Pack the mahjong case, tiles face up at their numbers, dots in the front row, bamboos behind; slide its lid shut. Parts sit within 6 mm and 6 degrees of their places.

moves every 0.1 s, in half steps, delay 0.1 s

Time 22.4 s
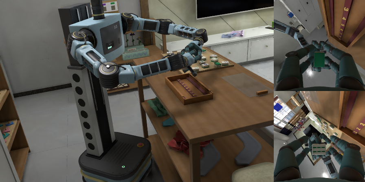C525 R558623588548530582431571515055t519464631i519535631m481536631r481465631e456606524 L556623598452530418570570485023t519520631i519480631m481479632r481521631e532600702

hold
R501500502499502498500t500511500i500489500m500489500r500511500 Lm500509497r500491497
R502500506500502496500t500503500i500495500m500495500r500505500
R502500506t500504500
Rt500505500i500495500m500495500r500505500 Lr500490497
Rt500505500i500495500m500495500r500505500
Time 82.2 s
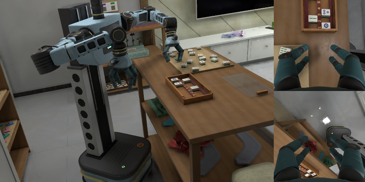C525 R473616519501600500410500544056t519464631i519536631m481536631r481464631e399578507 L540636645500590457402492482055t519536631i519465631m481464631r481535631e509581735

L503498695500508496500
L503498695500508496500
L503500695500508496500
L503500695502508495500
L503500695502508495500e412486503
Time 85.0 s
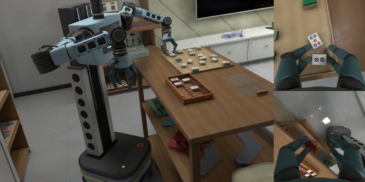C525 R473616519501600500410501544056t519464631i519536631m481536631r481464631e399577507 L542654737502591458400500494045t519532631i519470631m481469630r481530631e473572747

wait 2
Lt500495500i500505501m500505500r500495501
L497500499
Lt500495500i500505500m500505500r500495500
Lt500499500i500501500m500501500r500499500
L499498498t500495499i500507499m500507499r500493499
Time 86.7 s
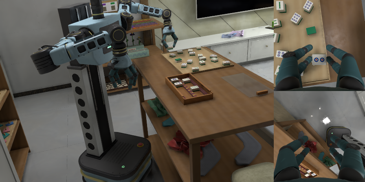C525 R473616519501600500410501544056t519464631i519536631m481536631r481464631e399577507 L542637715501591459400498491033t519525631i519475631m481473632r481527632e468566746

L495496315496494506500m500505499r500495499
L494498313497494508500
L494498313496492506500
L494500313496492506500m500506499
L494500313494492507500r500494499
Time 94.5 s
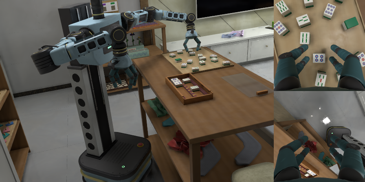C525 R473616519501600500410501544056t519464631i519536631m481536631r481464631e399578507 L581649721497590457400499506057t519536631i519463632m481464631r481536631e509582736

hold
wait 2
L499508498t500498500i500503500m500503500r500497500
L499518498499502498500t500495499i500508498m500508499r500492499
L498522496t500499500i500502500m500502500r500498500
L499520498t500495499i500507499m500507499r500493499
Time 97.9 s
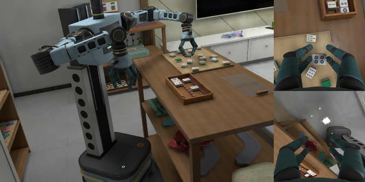C525 R473616518501600500410500544056t519464631i519536631m481536631r481464631e399578507 L564636658495591458401492493032t519525631i519476631m481473632r481526631e511583734

L447498316497486508500m500506498r500494499
L447498316496488506500m500506498
L447498316496488506500m500507498
L446500317498490505500r500493499
L446504318498490505500
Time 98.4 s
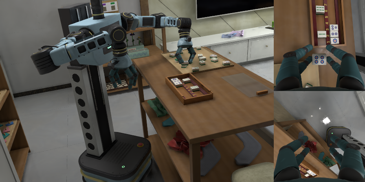C525 R473616518501600500410501544056t519464631i519536631m481536631r481464631e399578507 L554636623494590457402487485032t519525631i519476631m481474631r481526631e526593716

L447512325498490505500e548532349
L450524337497492503500m500507498e534526360
L459540369496494502500r500492498
L469550407498496501500m500508498
L482542447
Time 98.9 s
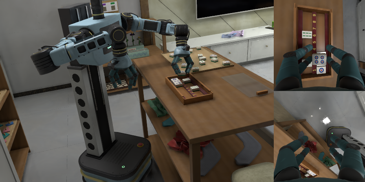C525 R473616518501600500410501544056t519464631i519536631m481536631r481464631e399578507 L545639590494590456404483479032t519525631i519476631m481474631r481526632e535600690

hold
Lr500491498
hold
Lm500509498r500491497
hold
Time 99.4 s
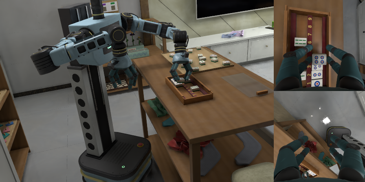C525 R473616518501600500410501544056t519464631i519536631m481536631r481464631e399578507 L543644584494589456404483478032t519525631i519476631m481474631r481526632e535603684

hold
Lr500491497
Lm500510498r500490498
hold
L500498504
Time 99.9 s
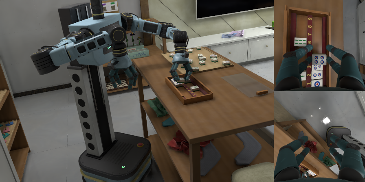C525 R473616518501600500410501544056t519464631i519536631m481536631r481464631e399578507 L543644584494589456404483478032t519525631i519476631m481474631r481526631e535603684

hold
hold
Lm500511498r500489498
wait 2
L499512503
L499526503498500501500r500489497
L499536503m500512497
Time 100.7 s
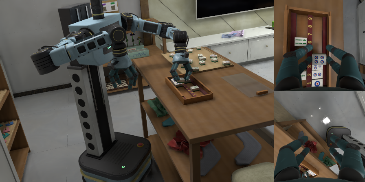C525 R473616518501600500410501544056t519464631i519536631m481536631r481464631e399578507 L543644584494589456404483478032t519525631i519476631m481474631r481526631e535603684

L499538503
L500532504r500488497
L498526505
L499518507500500496500
L499512509501500493500m500513497
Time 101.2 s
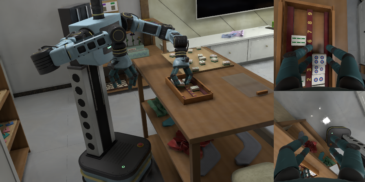C525 R473616518501600500410501544056t519464631i519536631m481536631r481464631e399578507 L543651584494589455404482478032t519525631i519476631m481474631r481526631e534606685

L497508512502500488500
L494504511503500486500
hold
Lr500487496
Lm500513496
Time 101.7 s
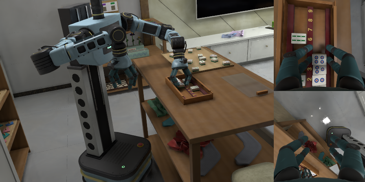C525 R473616518501600500410501544056t519464631i519536631m481536631r481464631e399578507 L542653585500590456403489478032t519525631i519476631m481474631r481526631e534606686

hold
hold
L500500504500500500500t500512500i500488500m500501498r500499498
L500498504i500487500m500498499r500502499
L502488504m500496499r500503499
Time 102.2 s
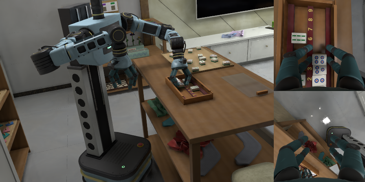C525 R473616518501600500410500544056t519464631i519536631m481536631r481464631e399578507 L542653586501590456403490478036t519527631i519474631m481475631r481526631e534606686

L502472506m500494500r500504500
L503450512t500502500m500493500r500506500
L502432525500504500500m500492501r500507501
L502424560502510499500r500506501
L500424598503520497500e496456582
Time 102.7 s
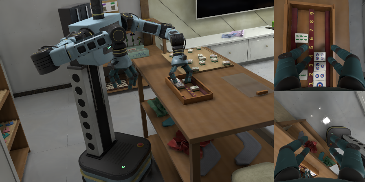C525 R473616518501600500410500544056t519464631i519536631m481536631r481464631e399578507 L543647587501590456403490478057t519537631i519463631m481467630r481533630e534604687

L500440637505528496500r500503500e480454617
L498458664505536496500e463450638
L497478677506542498500r500501500
L498490684506546498500
L497496686506548498500
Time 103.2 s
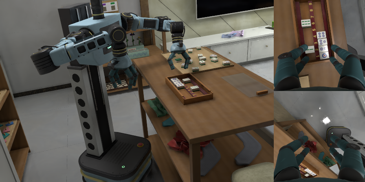C525 R473616518501600500410500544056t519464631i519536631m481536631r481464631e399578507 L543636611496591458400493496058t519537631i519463631m481464631r481537631e530595708

L497498686505550496500
L495498687505552496500
L495500687503554497500
L496500689503556497500
L498500688502556499500
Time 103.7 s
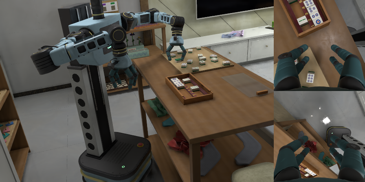C525 R473616518501600500410500544056t519464631i519536631m481536631r481464631e399578507 L543636646486592464404496528058t519537631i519463631m481464631r481537631e513584733

L498498690500556500500
L498498690498554501500
L497498691498552501500e430456524
L497500691497550499500e440468517
L497504692496548500500e455482513
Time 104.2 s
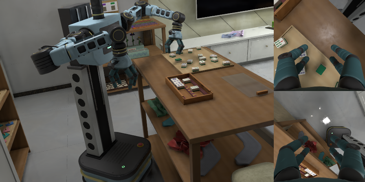C525 R473616518501600500410500544056t519464631i519536631m481536631r481464631e399578507 L543636682475592470420497559058t519537631i519463631m481464631r481537631e495571742

L498512690496544502500
L497534677496540502500
L498554658496534502500
L498570618498526501500
L497574580501518502500
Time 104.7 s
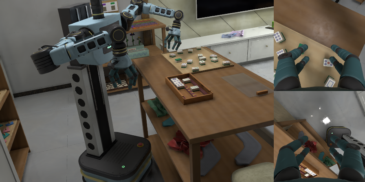C525 R473616519501600500410501544056t519464631i519536631m481536631r481464631e399577507 L543640716467591474439500579058t519537631i519463631m481464631r481537631e489569744

L497558543
hold
L497514508
hold
hold
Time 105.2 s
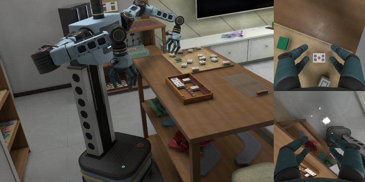C525 R473616519501600500410500544056t519464631i519536631m481536631r481464631e399577507 L543650726464590477446500584058t519537631i519463631m481464631r481537631e492571743

hold
hold
hold
hold
L497498497
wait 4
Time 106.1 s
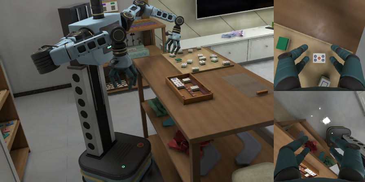C525 R473616518501600500410501544056t519464631i519536631m481536631r481464631e399577507 L543650726464591477446500584058t519537631i519463631m481464631r481537631e492571743

L497510499499500498500t500498500i500503500m500503500r500497500
L497520497t500495499i500508499m500508499r500492499
L497524497t500499500i500502500m500502500r500498500
L498522496t500495499i500507499m500507499r500493499
L497514499t500498500i500502500m500502500r500498500
Lt500494499i500508499m500508499r500492499
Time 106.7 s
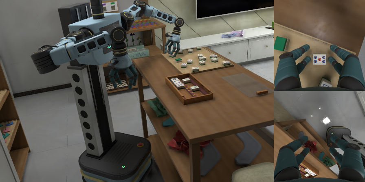C525 R473616518501600500410501544056t519464631i519536631m481536631r481464631e399577507 L543653725465591477446500584050t519534631i519467631m481468631r481533631e493571743

Lt500500501i500498501m500498501r500502501
hold
hold
Li500498500r500502500
Lt500495500i500505500m500505500r500495500
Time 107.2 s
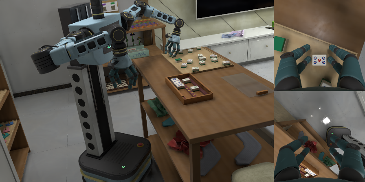C525 R473616518501600500410501544056t519464631i519536631m481536631r481464631e399577507 L543654725465591477446500584048t519532631i519468631m481469631r481532631e493571743

L500500500
Lt500495500
Lt500498499i500503499m500503499r500497499
Lt500495499i500508498m500508498r500492498
Lt500492498i500512497m500513497r500487497
L497494499t500492498i500513497m500514496r500486496
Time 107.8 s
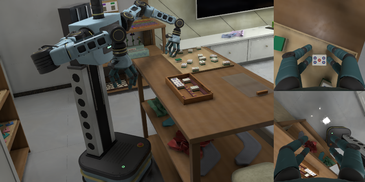C525 R473616518501600500410501544056t519464631i519536631m481536631r481464631e399577507 L543654725465591477446500584036t519526631i519474631m481473631r481527631e493572743

L498472494i500509498
L498444486500498500500t500504501i500493502m500501500r500499500
L497418458501492502500t500506502
L498404425503484501500r500498501
L496414384503474503500m500502500r500497500
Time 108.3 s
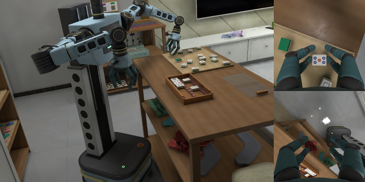C525 R473616519500600500410500544056t519464631i519536631m481536631r481464631e399577507 L543648723465591477445500583026t519523630i519480630m481474631r481527631e491570743

L497434356503468503500m500503500r500496500
L497460334502464506500
L499478324502460506500r500496499
L499490320502458506500m500504499r500495499
L498496318502454504500
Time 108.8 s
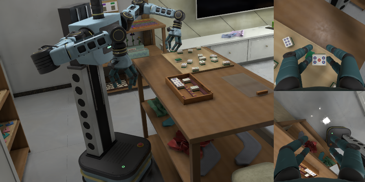C525 R473616518500600500410500544056t519464631i519536631m481536631r481464631e399577507 L543636697468591473430496571033t519525631i519476631m481473632r481527632e492570743

L498498316500452504500m500505499
L498498316501450506500r500495499
L498498316501450506500m500506499
L500498317501450506500r500494499
L500498317500450504500
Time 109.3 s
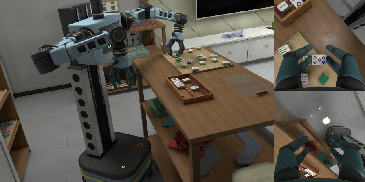C525 R473616518501600500410501544056t519464631i519536631m481536631r481464631e399577507 L543636663474591467412492547033t519525631i519475631m481473631r481526632e506579737

L500498317498450505500m500506499e594566410
L498498318498450505500m500507499r500494498e592558395
L498498318498452505500r500493498
L499498320498452505500
L498500318498454505500
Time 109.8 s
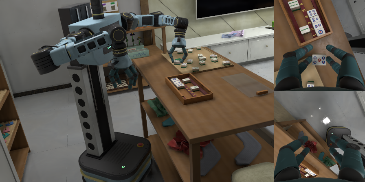C525 R473616518501600500410501544056t519464631i519536631m481536631r481464631e399578507 L544636628482590461402488516033t519525631i519475631m481474632r481526631e524591720

L499502320498456505500m500508498
L497506321497460503500
L497514330497464503500r500493498
L496526343496470502500m500509498r500492498e520518359
L497540375498476501500
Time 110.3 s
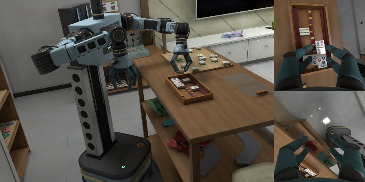C525 R473616518501600500410501544056t519464631i519536631m481536631r481464631e399578507 L544637595490590457402484489033t519525631i519475631m481474631r481526631e535598693

L497550412
L497542451
Lm500509497
L499512494r500491498
Lm500510497
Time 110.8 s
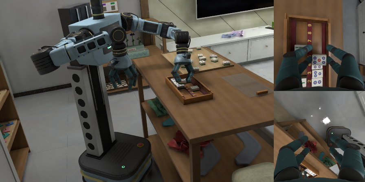C525 R473616518501600500410501544056t519464631i519536631m481536631r481464631e399578507 L544644577494590456404483479033t519525631i519475631m481474631r481526631e536601677

hold
hold
Lr500490498
Lm500510498
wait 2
Lm500511498r500489498
hold
L500498504
hold
Lm500512497
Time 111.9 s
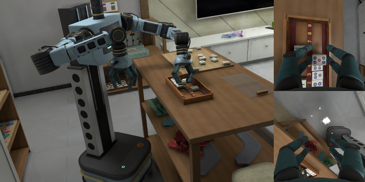C525 R473616518501600500410501544056t519464631i519536631m481536631r481464631e399578507 L544644577494589456404483479033t519525631i519475631m481474631r481526631e536601677

hold
Lr500488497
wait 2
L501510502498498501500
L501522502499498503500m500513497
L501532502
L499536503
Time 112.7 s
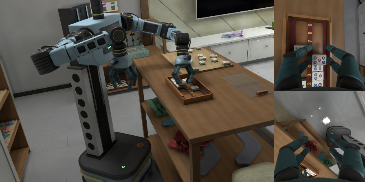C525 R473616518501600500410501544056t519464631i519536631m481536631r481464631e399578507 L544646577494589455404482478033t519525631i519475631m481474631r481526631e536602677

L499532503r500487496
L499526503m500513496
L498518505500500496500
L499512507501500493500
L498508510502500488500
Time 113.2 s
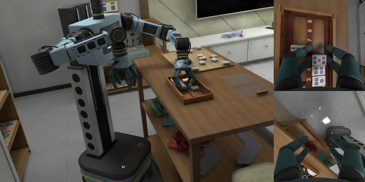C525 R473616518501600500410501544056t519464631i519536631m481536631r481464631e399578507 L544652577494589455404483478033t519525631i519475631m481474631r481526631e535604677

L495504509503500486500r500487496
Lm500514496r500486496
hold
hold
L499500503
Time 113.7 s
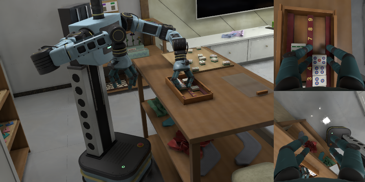C525 R473616518501600500410501544056t519464631i519536631m481536631r481464631e399578507 L544653578500590457403489478033t519525631i519475631m481475631r481526631e535604678

hold
Lr500485496
hold
hold
L499502503
hold
Lm500514496
Lr500484496
L499502503500500500500
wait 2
Lt500512500i500487500m500501499r500496498
L500498504t500513500m500498499r500499498
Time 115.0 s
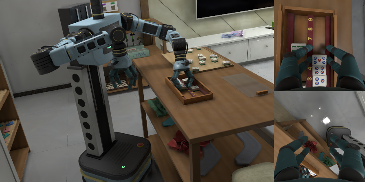C525 R473616518501600500410501544056t519464631i519536631m481536631r481464631e399578507 L544653578501590457403490478033t519525631i519475631m481475631r481526631e535604678

L502488504m500496499r500501498
L504474505m500495500r500503499
L505452511m500494500r500505500
L505436522500496500500m500492501r500508501e511468515
L509424553503488501500m500493501r500508501
